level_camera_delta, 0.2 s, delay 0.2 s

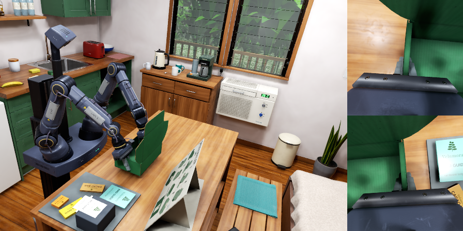R -153 835 1034, 40 90 -18, -41 0 -91, 9. L -59 841 1255, 39 91 -17, -41 0 -91, 9. Base. Camera 899, 4 44 90, 99 -10 0

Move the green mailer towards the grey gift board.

R500522500501499501497 L500522500500499499497 B500500500
